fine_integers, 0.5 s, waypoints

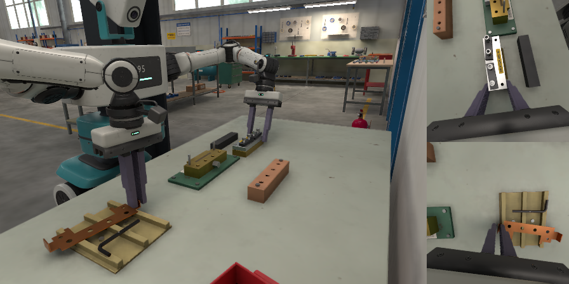R 394 -275 833, 0 0 -100, -16 -99 0, 11. L 433 260 822, 1 -34 -94, -100 -2 0, 48. Base. Camera 819 -623 1137, -52 79 -33, 84 54 -3
39427,-27516,83294,31278,-2445,-70,1121,43315,25971,82155,20569,-20108,3599,4792,0,0,0

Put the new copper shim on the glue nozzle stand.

39427,-27519,83692,31285,-2448,-63,21,43264,25920,82279,20491,-20121,3636,3785,-57,0,0
